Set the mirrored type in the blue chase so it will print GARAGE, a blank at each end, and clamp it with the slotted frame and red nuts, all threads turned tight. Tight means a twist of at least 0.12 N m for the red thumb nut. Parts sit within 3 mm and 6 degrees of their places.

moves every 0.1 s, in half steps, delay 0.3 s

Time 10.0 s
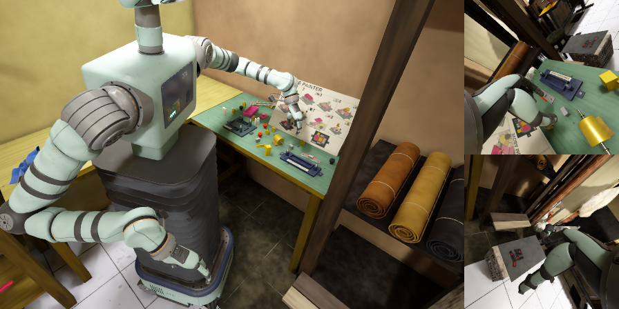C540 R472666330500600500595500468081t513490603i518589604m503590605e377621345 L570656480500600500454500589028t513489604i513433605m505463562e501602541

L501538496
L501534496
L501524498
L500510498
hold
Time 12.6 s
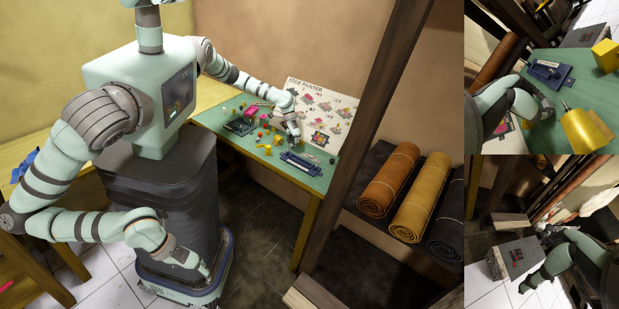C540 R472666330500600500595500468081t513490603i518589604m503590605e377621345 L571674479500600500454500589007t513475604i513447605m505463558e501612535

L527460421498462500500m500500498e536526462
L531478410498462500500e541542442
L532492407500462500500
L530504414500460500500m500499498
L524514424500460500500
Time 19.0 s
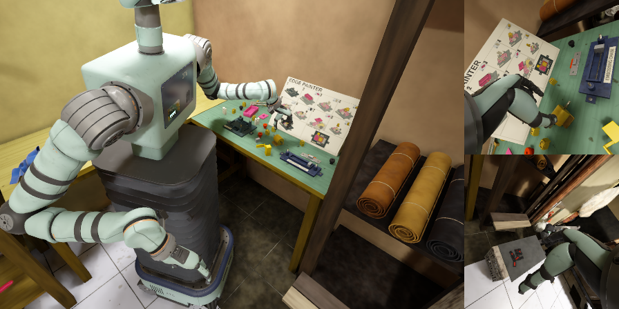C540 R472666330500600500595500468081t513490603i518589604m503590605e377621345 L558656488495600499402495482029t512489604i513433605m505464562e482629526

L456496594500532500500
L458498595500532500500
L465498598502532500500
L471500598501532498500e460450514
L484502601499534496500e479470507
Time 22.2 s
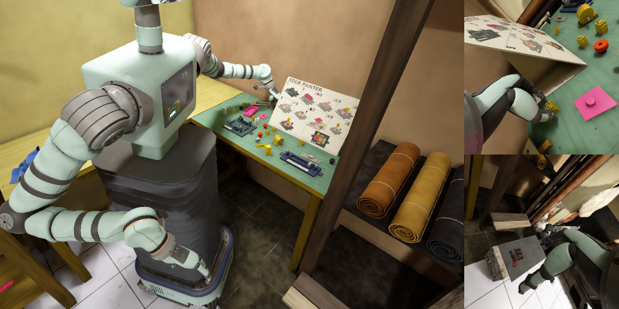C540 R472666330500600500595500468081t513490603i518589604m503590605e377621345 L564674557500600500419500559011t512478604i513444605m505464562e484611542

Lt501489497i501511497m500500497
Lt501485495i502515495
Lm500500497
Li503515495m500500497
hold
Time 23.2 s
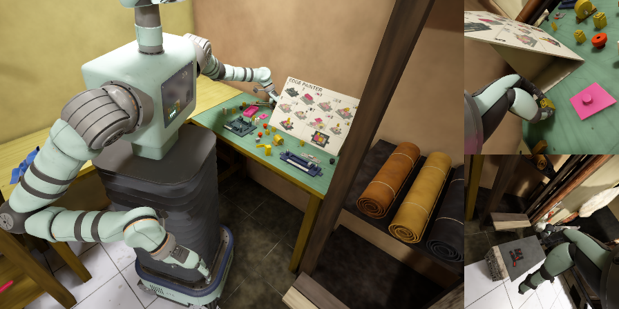C540 R472666330500600500595500468081t513490603i518589604m503590605e377621345 L564677557500600500419500559007t512475604i514447605m505463557e485612541

L430448491500526500500
L422454468498532500500m500499498
L423464447498534500500
L432472428498534500500
L451480413498534500500
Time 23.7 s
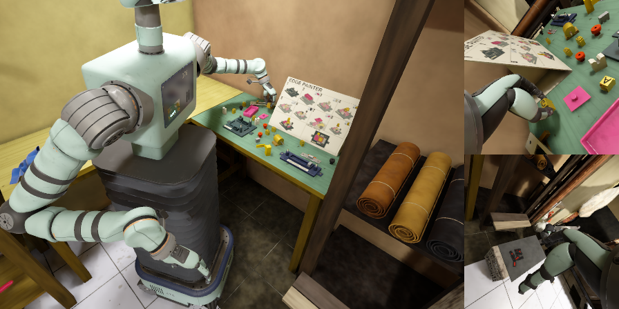C540 R472666330500600500595500468081t513490603i518589604m503590605e377621345 L553665557500600501427500568007t512475604i514447605m505463554e473606546

L468486405498536500500
L485490399499536502500
L501492397499534502500
L515494397498534500500
L521496398498536500500
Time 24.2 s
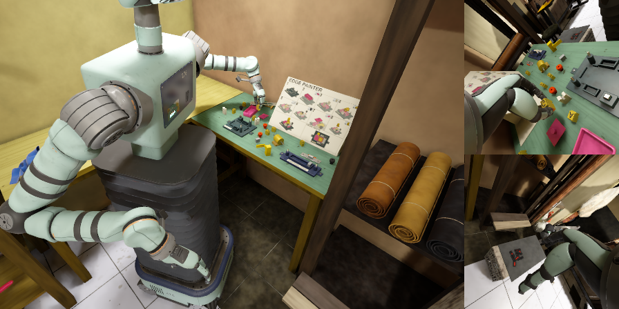C540 R472666330500600500595500468081t513490603i518589604m503590605e377621345 L537658534501600501456500590008t512475604i514447605m505462553e459602548

L528496400498536500500
L535496400498534500500
L541498403500534498500t503486496
L544498406500534498500
L549498407498534500500
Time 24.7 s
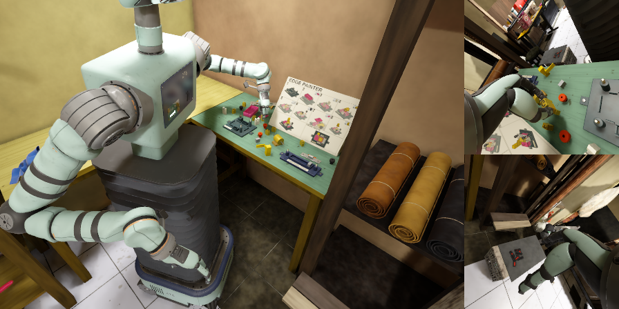C540 R472666330500600500595500468081t513490603i518589604m503590605e377621345 L541658510500600500484500599008t512475604i514447605m505462553e471603548

L551498409498536500500e601530450
L554498412500534498500e596530439
L556498413500534498500
L559496415500534498500
L557498417500532498500
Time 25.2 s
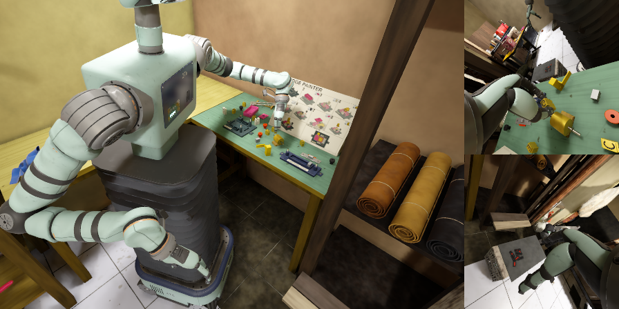C540 R472666330500600500595500468081t513490603i518589604m503590605e377621345 L554659484499600500517500599008t514475604i514447605m505462553e497609539

L557502417500532498500
L558506419500534500500
L552510429500534498500
L542514440500532498500
L529518460500526498500
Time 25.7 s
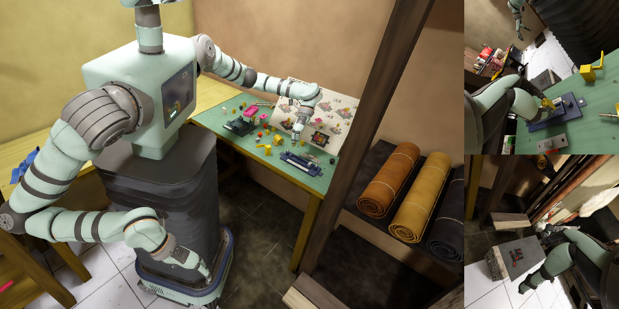C540 R472666330500600500595500468081t513490603i518589604m503590605e377621345 L572660459500600500551500586008t514475604i514447605m505462553e527612510

L515518478500520498500
L504510491500512498500
hold
L499498502
hold
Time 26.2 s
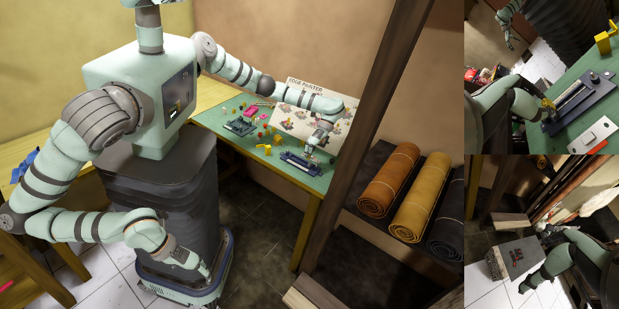C540 R472666330500600500595500468081t513490603i518589604m503590605e377621345 L581665447499600500570501571008t514475604i514447605m505462553e536610492

L499498502
L495504505500498498500
L492510508
L493512506
L496512501
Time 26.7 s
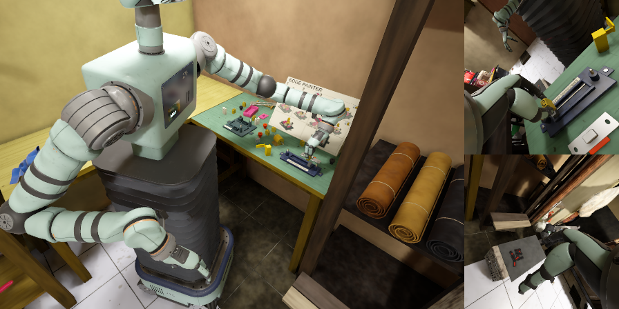C540 R472666330500600500595500468081t513490603i518589604m503590605e377621345 L581666447500600499571500570008t514475604i514447605m505462553e536611492

L498516500
L498518500
L500514498
L500510498
L500506500
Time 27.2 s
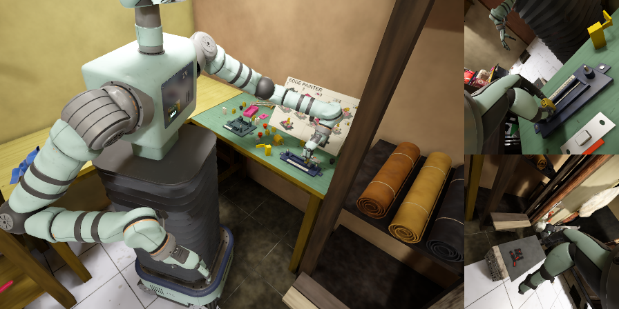C540 R472666330500600500595500468081t513490603i518589604m503590605e377621345 L581671448501600499571500571008t514475604i514447605m505462553e535613492

L502502500
L501498498
hold
hold
hold
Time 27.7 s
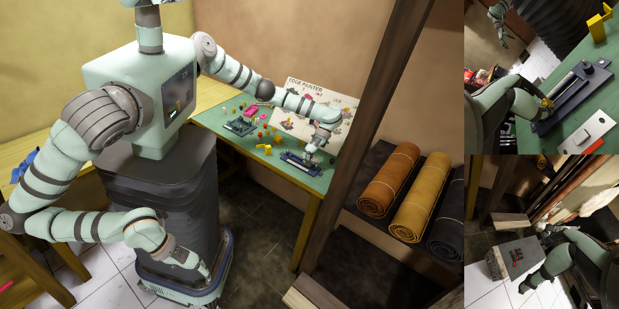C540 R472666330500600500595500468081t513490603i518589604m503590605e377621345 L581674447501600499571500571008t514475604i514447605m505462553e535613489

hold
hold
L497498503
hold
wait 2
L498498500t501493498i500508498
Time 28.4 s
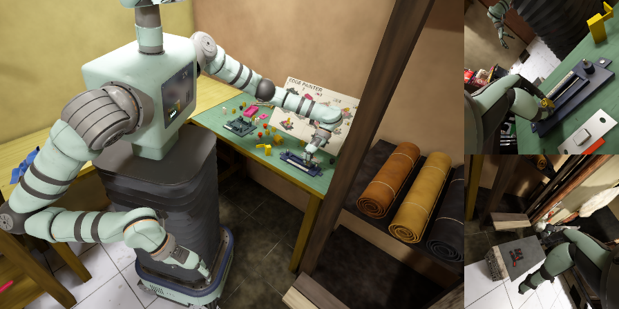C540 R472666330500600500595500468081t513490603i518589604m503590605e377621345 L581674447501600499571500571008t514475604i514447605m505462553e535613489

L498500500t500501500i500501500
Li500499500
L499500502t500501500i501498500
L500502502t500502500i500498500
L500498500t500503500i500498500
L498490500t500509500i500491500m500501504
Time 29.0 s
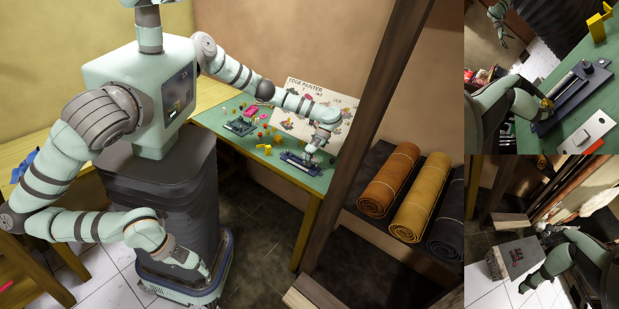C540 R472666330500600500595500468081t513490603i518589604m503590605e377621345 L581674447501600499571500571010t514477604i514446605m505462553e535613489

L498482500t499511500i499486500m500500505
L498470500i499490500m500500505
L497460503500496500500m500500505
L494458510500484500500m500500504
L488460519500470500500m500501504
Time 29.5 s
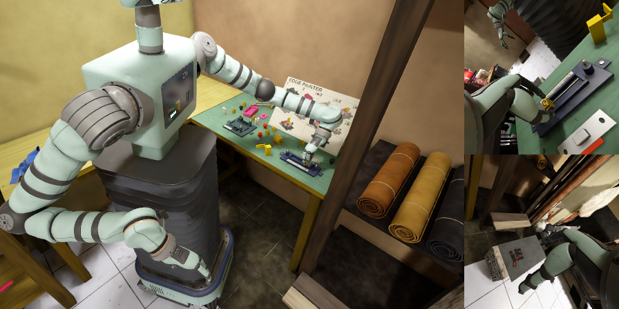C540 R472666330500600500595500468081t513490603i518589604m503590605e377621345 L581672447501600499571500571024t513485604i514435605m505463556e535613490

L476464545500462500500
L467468566498460500500
L477480547498450500500
L492494517499438502500e452518547
L498500500499418502500e446524540
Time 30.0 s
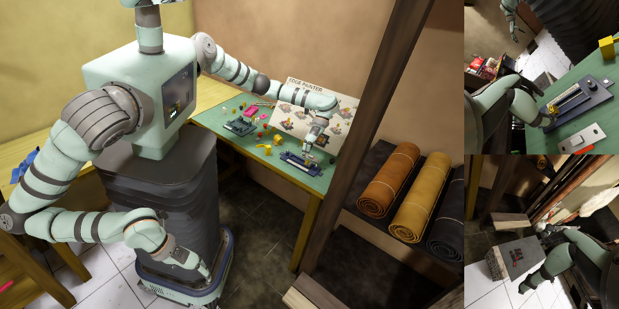C540 R472666330500600500595500468081t513490603i518589604m503590605e377621345 L578662454501600500552499585028t513489604i513433605m505464562e527613510

L500498498500402500500
L498496500500394500500e438522541
L496498501498392500500
L498498500498394499500e449536503
L500496498500396498500
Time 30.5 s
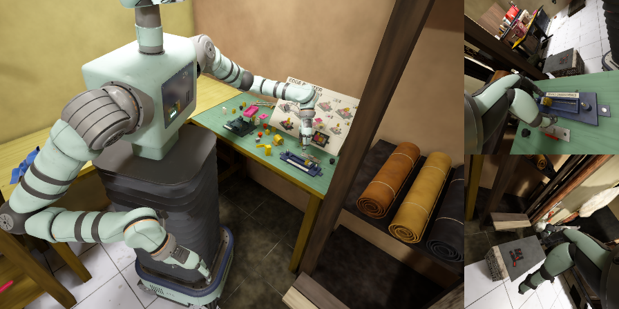C540 R472666330500600500595500468081t513490603i518589604m503590605e377621345 L576661458500600501479499598028t513489604i513433605m505464562e512618523

L500496500500410498500
L495498505500428500500
L479496540502444500500e456530489
L462494578502456500500
L452496595500462500500
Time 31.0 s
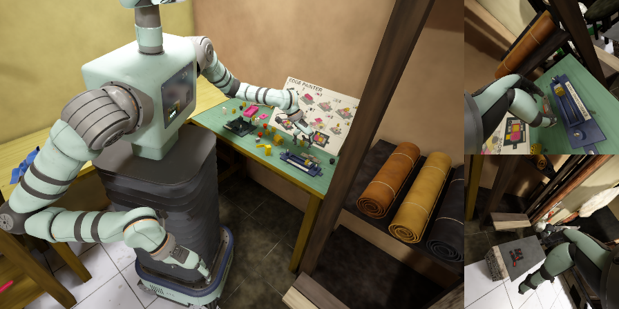C540 R472666330500600500595500468081t513490603i518589604m503590605e377621345 L576660458500600499409501541028t513489604i513433605m505464562e501628519

L451498599502462501500
L450500597502462501500
L450500597502462501500
L452500597502462501500
L452500597502462501500
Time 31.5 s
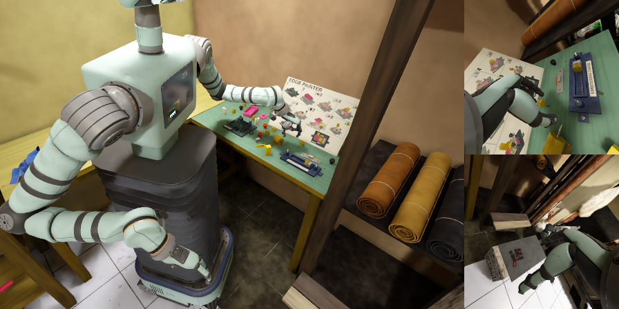C540 R472666330500600500595500468081t513490603i518589604m503590605e377621345 L566660478501600499400501504028t513489604i513433605m505464562e486629525

L452500595503462503500
L450500597503462503500
L452500597502462501500
L452502597500462502500
L452504597500462502500
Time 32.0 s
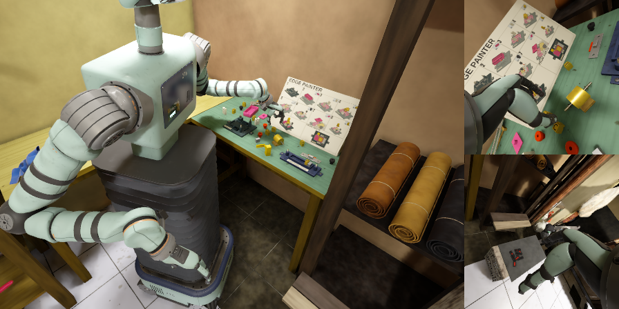C540 R472666330500600500595500468081t513490603i518589604m503590605e377621345 L553660504501600499405500468028t513489604i513433605m505464562e465626531

L452506595502462501500
L456514587502462501500
L462524578500462502500
L474530552500462502500e493516481
L486530526503464503500
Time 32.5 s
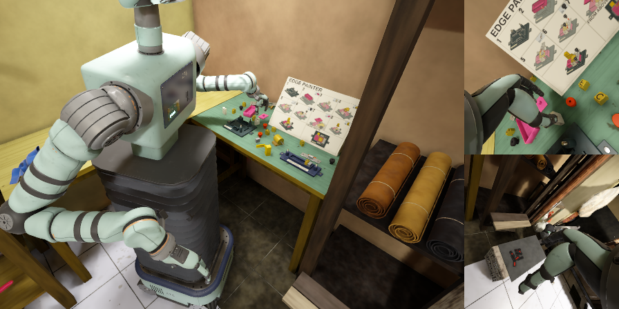C540 R472666330500600500595500468081t513490603i518589604m503590605e377621345 L538661533501600499425500433028t513489604i513433605m505464562e446622531

L494518508500478502500
L498504500
hold
hold
L502498500
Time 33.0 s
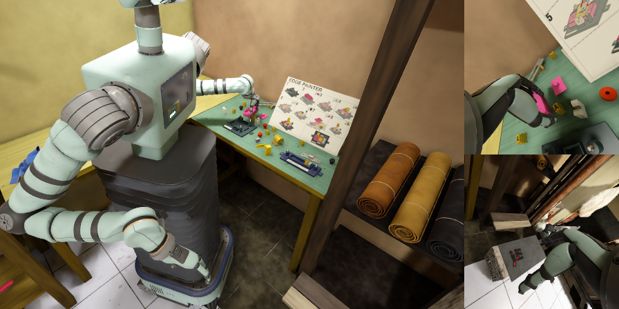C540 R472666330500600500595500468081t513490603i518589604m503590605e377621345 L533667543500600499447499415028t513489604i513433605m505464562e446626526

L502500500t500497500i500503500
L503510497t500491500i500508500
L503520497502498501500t500488500i500512500
L501528498t500489500i500512500
L501532498t500499500i500502500
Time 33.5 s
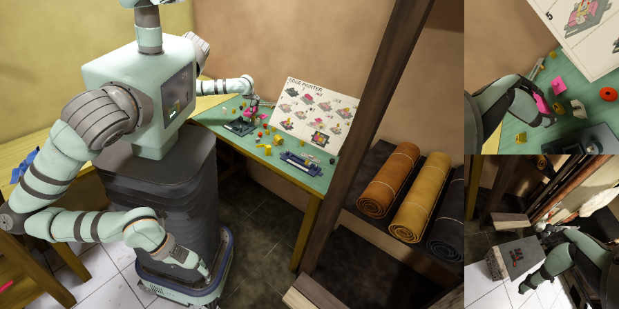C540 R472666330500600500595500468081t513490603i518589604m503590605e377621345 L533668543500600499447499415026t513488604i513434605m505464562e446626526

L502528500t501494499i501507498m500500499
L500520498t500498500i500503500m500499500
L500508498t500497500
Li500502500
L500500500t501492498i501508497m500500498
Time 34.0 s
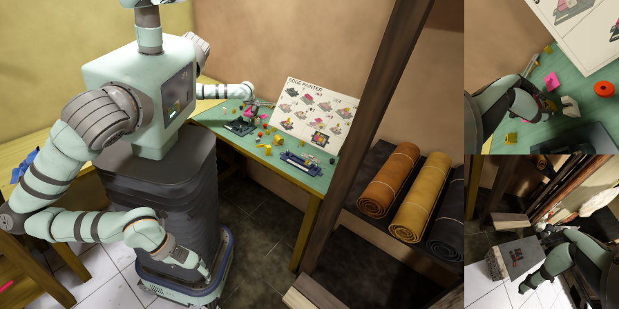C540 R472666330500600500595500468081t513490603i518589604m503590605e377621345 L534675543499600500447500415011t513478604i513445605m505464562e447628524

Lt501486496i502514495m500500497
Lt501486495i502513495
Lt501484495i502514495m500500497
hold
L500494500m500500497
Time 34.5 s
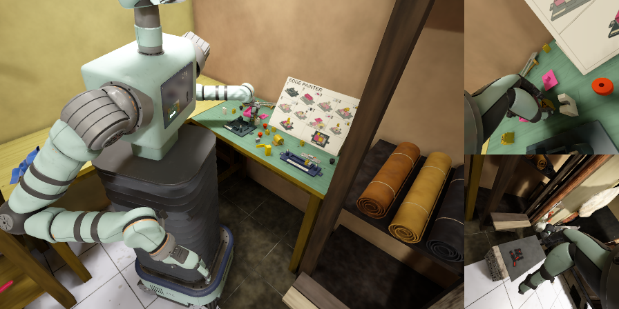C540 R472666330500600500595500468081t513490603i518589604m503590605e377621345 L534677543499600500447500415008t513476604i513448605m506463560e447628524

L500480500
L501460498e500492508
L507438486500502500500m500500498e506494509
L515424469500504500500e517504502
L528432448500504500500e534522489
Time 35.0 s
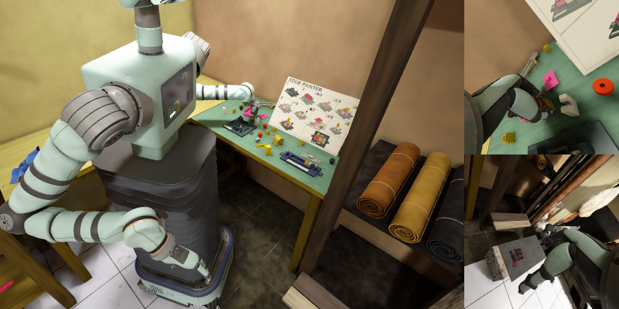C540 R472666330500600500595500468081t513490603i518589604m503590605e377621345 L534675543499600500447500415008t512475604i513448605m506463557e447628524

L537450427500506500500m500500498e551534475
L542470413500506500500e559540462
L543486409500506500500e562542453
L545494408500506500500e563538449
L545496408500506500500e564534444
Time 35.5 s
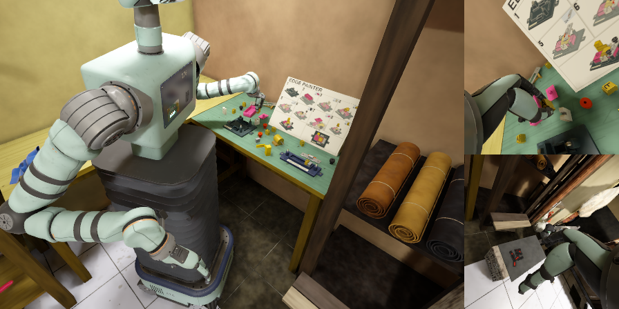C540 R472666330500600500595500468081t513490603i518589604m503590605e377621345 L541658529500600500444500417008t512475604i513448605m506463554e458634520

L544498406500506500500e561528439
L543498409500506500500e558524438
L543496409498506500500e559518440
L543498409498506500500e557512438
L543498409500506500500e555506439
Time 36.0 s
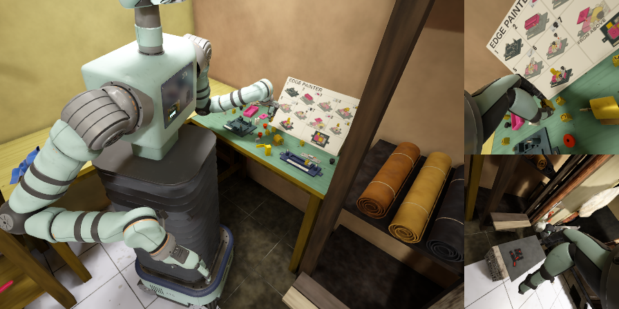C540 R472666330500600500595500468081t513490603i518589604m503590605e377621345 L553658504500600501439501420008t512475604i513448605m506463553e475643504

L543496409500506500500e553502441
L543496409498506499500
L543498409498506499500
L543500409500506500500
L541504411500508498500
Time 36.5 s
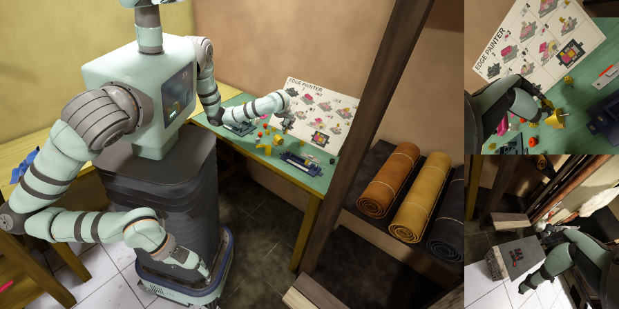C540 R472666330500600500595500468081t513490603i518589604m503590605e377621345 L564658480499600501436500424008t512475604i513448605m506463553e488645490

L539516418498508499500e544484468
L532526432498506500500e540484479
L520530458498504499500
L510528481498504499500
L501516496
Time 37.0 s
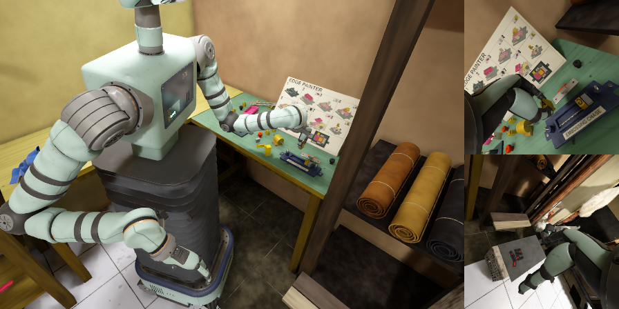C540 R472666330500600500595500468081t513490603i518589604m503590605e377621345 L577660455499600501431500428008t512475604i513448605m506463553e501641476

hold
hold
hold
L497502505500498500500
L496506507
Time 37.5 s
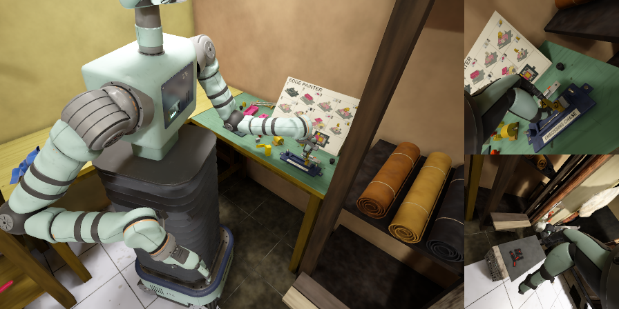C540 R472666330500600500595500468081t513490603i518589604m503590605e377621345 L580666449499600500429500430008t512475604i513448605m506463553e504640475

L495510505500498500500
L497514503
L499516502e503498514
L499518502e507496519
L500514502e508496516
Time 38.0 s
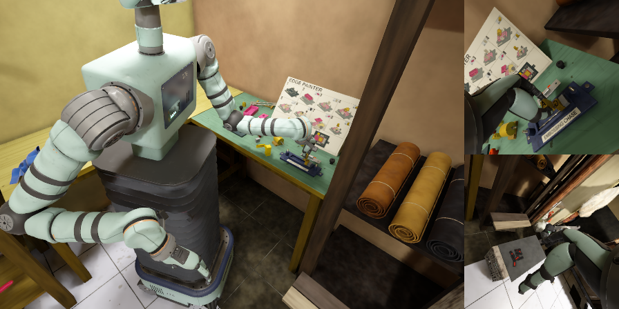C540 R472666330500600500595500468081t513490603i518589604m503590605e377621345 L579668449499600500430500429008t512475604i513448605m506463553e504640476

L500510500e507496511
L500506500e506498507
L501502498
hold
hold
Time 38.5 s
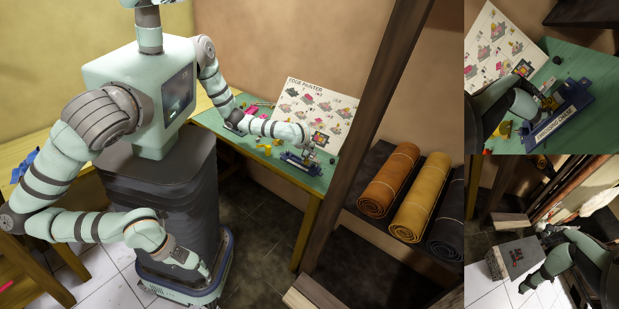C540 R472666330500600500595500468081t513490603i518589604m503590605e377621345 L579673449499600501430500429008t512475604i513448605m506463553e506640480

hold
L498500500t501492498i501507498
Lt500501500i500501500
L500500502i500499500
L500500502t500502500i500499500
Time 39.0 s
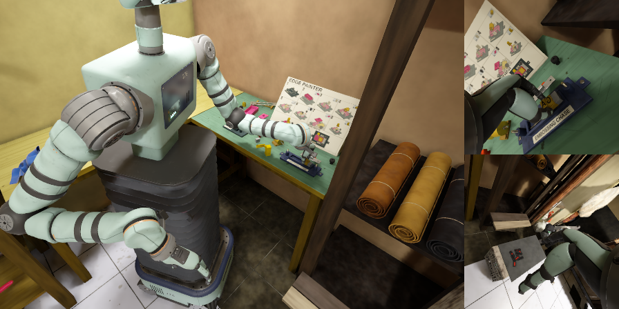C540 R472666330500600500595500468081t513490603i518589604m503590605e377621345 L580674449499600501430500429008t512475604i513448605m506463553e506639479

Lt500502500i500498500
Lt500502500i500497500
L499490502t500508500i500491500m500501503
L499480502t501510500i500488500m500501506
L498470500m500501506
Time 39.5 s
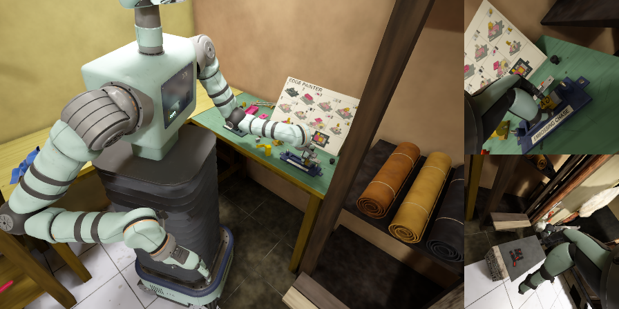C540 R472666330500600500595500468081t513490603i518589604m503590605e377621345 L580675449499600501430500429012t512478604i513445605m506463553e506639479

L498462500m500500505
L497456503500506500500m500499504
L495452505500514500500
L492436518500518500500e501498518
L488424532500522500500e497500528
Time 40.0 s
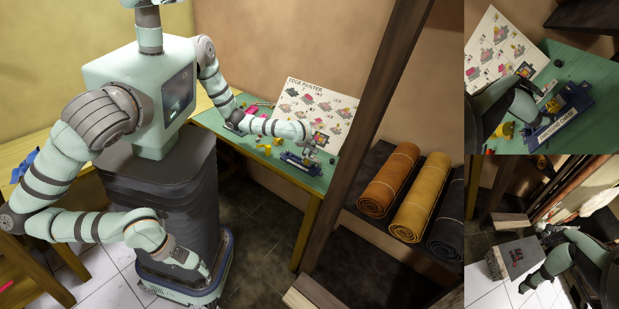C540 R472666330500600500595500468081t513490603i518589604m503590605e377621345 L580669449499600500430500429026t513488604i513433605m506464559e506640478

L476430553500524500500e486504541
L468446576500524500500
L463466590500524500500
L460484595500524500500
L459492597502524501500e446484613
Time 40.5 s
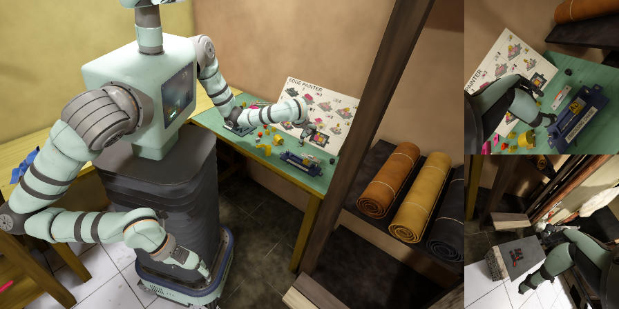C540 R472666330500600500595500468081t513490603i518589604m503590605e377621345 L577652456500600500418500442028t513488604i513433605m506463562e504640484

L459496597500524502500e441470618
L458498595500522500500e430460613
L458498595500522500500e421452603
L458498595500524500500e415446590
L458498595500524500500e412446574
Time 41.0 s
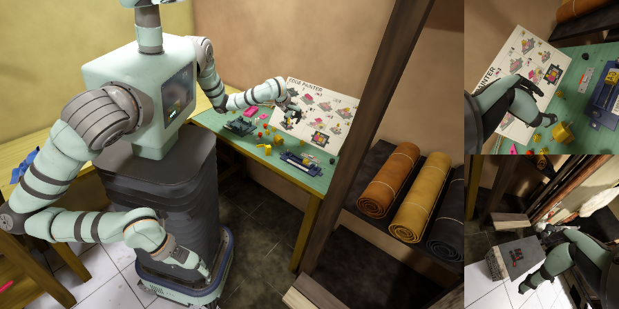C540 R472666330500600500595500468081t513490603i518589604m503590605e377621345 L566648482500600500407500463028t513488604i513433605m506463562e490637512

L458498595500524500500e411446556
L460498595500524500500e414446543
L460498593500524500500e421448530
L460498595502524500500e429452522
L460496595502524500500e438454518
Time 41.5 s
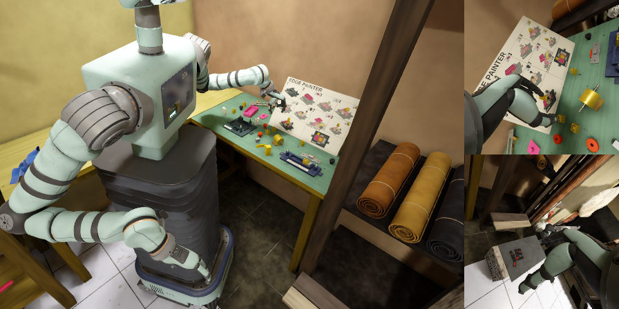C540 R472666330500600500595500468081t513490603i518589604m503590605e377621345 L553648511500600500401500488028t513488604i513433605m506463562e461619537

L460496595502524500500e450458513
L460498595500524500500e459464508
L458500595500524500500e471470507
L460498593502524501500e483478506
L462498592502524501500
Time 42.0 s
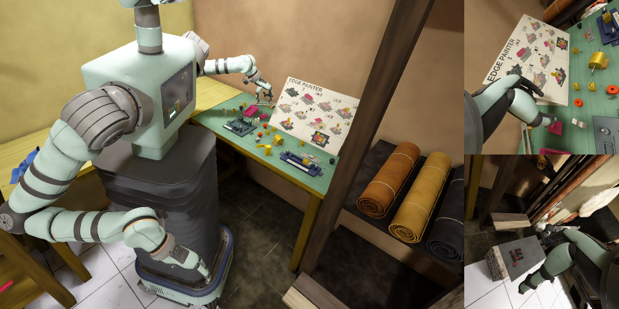C540 R472666330500600500595500468081t513490603i518589604m503590605e377621345 L543647535500600500400500509028t513488604i513433605m506463562e447609541

L460502593502524500500
L461508590502524500500
L464524586500526502500
L466542579500526502500
L475560558502524501500
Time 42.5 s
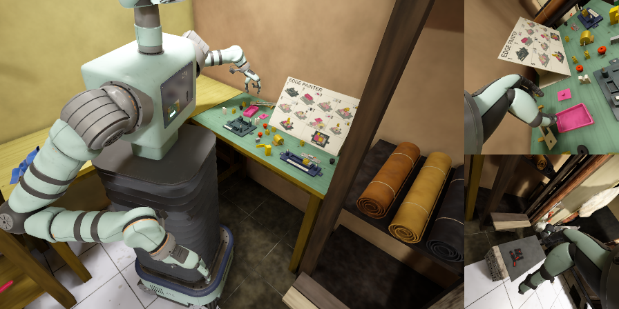C540 R472666330500600500595500468081t513490603i518589604m503590605e377621345 L531648562501600500405501531028t513488604i513433605m506463562e443603543

L486570534502524501500
L494560516502520501500
L499542502502516501500
L500520498
hold
